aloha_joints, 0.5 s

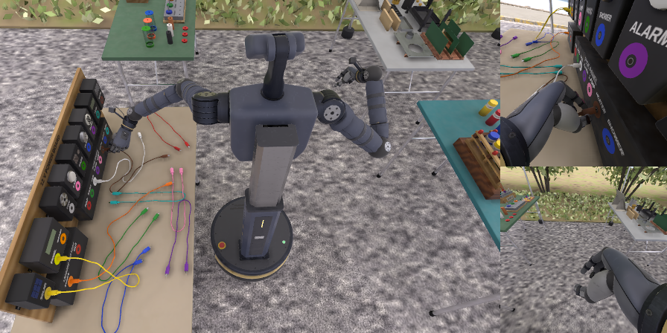R joints -19 51 46 128 74 -80 41, 407 -398 1117, 19 50 -85, 94 -34 0, 13, tips 15 27 124, 16 67 126, 6 43 74, -10 40 66, -22 39 60. L joints 63 15 120 66 36 41 -23, 238 736 849, -5 72 -70, 100 8 1, 2, tips 15 -34 124, 16 -59 125, 6 -44 69, -10 -40 61, -21 -39 55. Torso joints 783. Base. Camera -716 177 2057, 56 -9 -82, -8 -100 6
[1.106, 0.264, 2.099, 1.153, 0.628, 0.712, -0.393, 0.02, 0.015, -0.034, 0.124, 0.016, -0.059, 0.125, 0.006, -0.044, 0.069, -0.010, -0.040, 0.061, -0.021, -0.039, 0.055, -0.339, 0.886, 0.809, 2.240, 1.288, -1.394, 0.715, 0.14, 0.015, 0.027, 0.124, 0.016, 0.067, 0.126, 0.006, 0.043, 0.074, -0.010, 0.040, 0.066, -0.022, 0.039, 0.060, 0.783, 0.000, 0.000, 0.000]

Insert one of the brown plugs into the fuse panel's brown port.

[1.098, 0.296, 2.093, 1.093, 0.627, 0.781, -0.366, 0.00, 0.019, -0.064, 0.111, 0.022, -0.029, 0.110, 0.006, -0.044, 0.064, -0.010, -0.041, 0.058, -0.021, -0.040, 0.053, -0.339, 0.887, 0.809, 2.243, 1.287, -1.395, 0.718, 0.13, 0.015, 0.027, 0.124, 0.016, 0.067, 0.125, 0.006, 0.043, 0.074, -0.010, 0.040, 0.066, -0.021, 0.039, 0.060, 0.783, 0.000, 0.000, 0.000]
